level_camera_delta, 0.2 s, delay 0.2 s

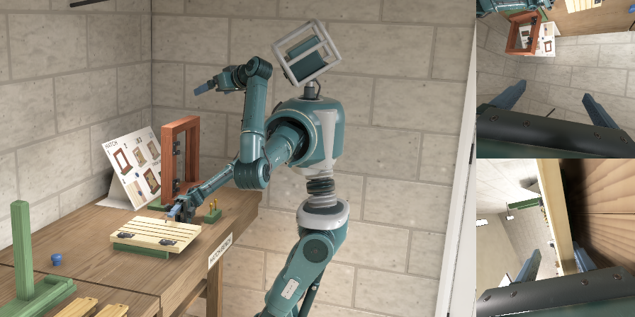R -212 748 1900, -33 16 -93, 4 99 16, 58. L -69 242 1728, -64 40 65, -73 -4 -69, 110. Base. Camera 804, 1 25 97, 100 -4 0

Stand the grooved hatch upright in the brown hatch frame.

R500499500500500500532 L500500500 B500500500
